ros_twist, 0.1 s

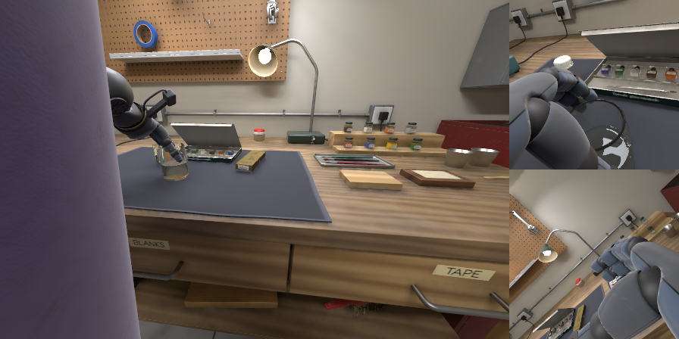R 450 -116 330, -28 96 -8, 96 27 -3, 83, tips 17 -11 104, 26 92 107, 7 92 107. L 324 555 77, 48 7 -87, -4 -99 -10, 83, tips 17 11 104, 26 -92 107, 7 -92 107. Head 52 21. Camera 218 73 199, 58 73 -37, 78 -62 0

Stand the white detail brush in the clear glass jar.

right_twist: {linear: {x: 0.000, y: 0.000, z: 0.000}, angular: {x: 0.00, y: 0.00, z: 0.00}}
right_gripper: {position: 0.083}
right_thumb: {thumb_x: 0.000, thumb_y: 0.000, thumb_z: 0.000}
right_index: {index_x: 0.000, index_y: 0.000, index_z: 0.000}
right_middle: {middle_x: 0.000, middle_y: 0.000, middle_z: 0.000}
left_twist: {linear: {x: 0.028, y: 0.010, z: 0.152}, angular: {x: 0.01, y: -0.06, z: 0.09}}
left_gripper: {position: 0.083}
left_thumb: {thumb_x: 0.000, thumb_y: 0.000, thumb_z: 0.000}
left_index: {index_x: 0.000, index_y: 0.000, index_z: 0.000}
left_middle: {middle_x: 0.000, middle_y: 0.000, middle_z: 0.000}
head: {pan: 0.00, tilt: 0.00}
